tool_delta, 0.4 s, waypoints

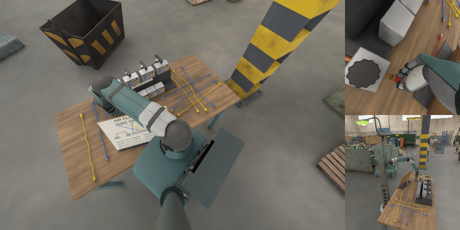R -452 931 438, -47 85 -25, 83 52 19, 9, tips 15 32 124, 22 56 126, 5 57 125. Base. Head -51 63. Camera 1811, 0 89 45, 100 0 0

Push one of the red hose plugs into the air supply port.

R516495500500500500491t503523492i498483493m499493496 B500500500 E500500
